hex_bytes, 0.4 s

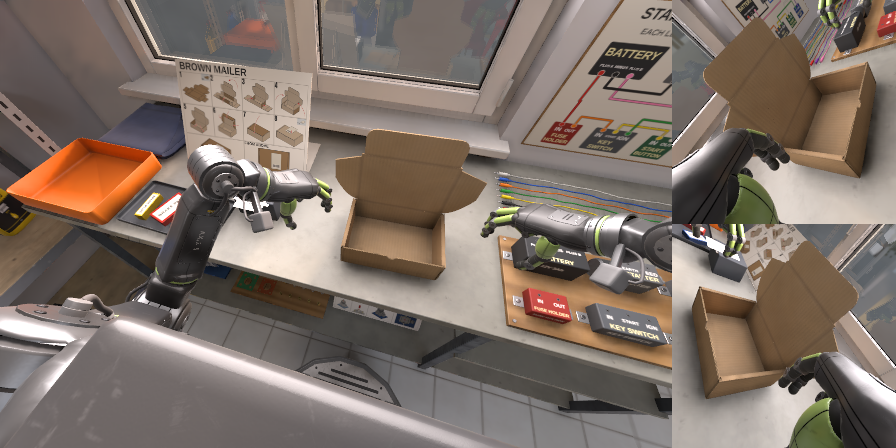R 332 435 256, -8 99 10, -53 -13 84, 68, tips 15 5 124, 23 88 125, 6 88 125, -10 40 66, -21 39 59. L -58 442 342, 12 99 9, -84 15 -53, 68, tips 15 -5 124, 24 -88 125, 6 -88 125, -10 -40 66, -22 -38 59. Base. Head 16 54. Camera 594, 0 81 58, 100 0 0

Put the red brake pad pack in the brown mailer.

7F77EF8047FA8068014BD8008008008008008008008008008008008008008008008117F07FD7FA7FA8014A98008008008008008008008008008008008008008008008019F37FF800800
